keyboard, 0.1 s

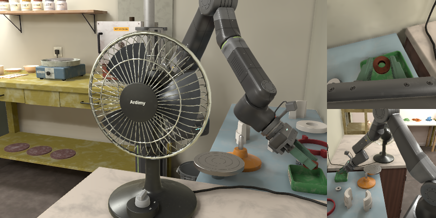R 415 358 810, 71 59 -39, -48 0 -88, 37. Camera 424, 0 25 97, 100 -1 0

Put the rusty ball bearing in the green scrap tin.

> d1 f10 s1 x10
